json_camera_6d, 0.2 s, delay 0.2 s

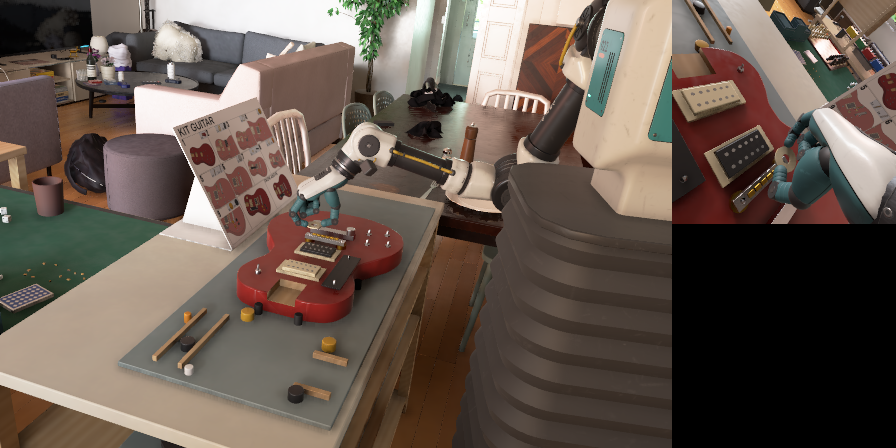R -48 8 1264, -8 91 40, -98 0 -19, 16, tips 17 25 107, 18 67 108, 6 45 63, -10 42 56, -22 42 51. Base. Camera 604, 9 -91 -40
{"arm": {"position": [-0.048, 0.008, 1.264], "rotation": [0.176, 0.409, -0.895, -0.981, -0.002, -0.194], "gripper": 0.016, "thumb": [0.017, 0.025, 0.107], "index": [0.018, 0.067, 0.108], "middle": [0.006, 0.045, 0.063], "ring": [-0.010, 0.042, 0.056], "little": [-0.022, 0.042, 0.051]}, "base": [0.000, 0.000, 0.000]}

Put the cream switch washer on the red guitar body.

{"arm": {"position": [-0.108, 0.040, 1.177], "rotation": [0.616, 0.361, -0.700, -0.783, 0.188, -0.593], "gripper": 0.000, "thumb": [0.017, 0.033, 0.104], "index": [0.019, 0.058, 0.104], "middle": [0.006, 0.045, 0.063], "ring": [-0.011, 0.043, 0.056], "little": [-0.021, 0.041, 0.052]}, "base": [0.000, 0.000, 0.000]}
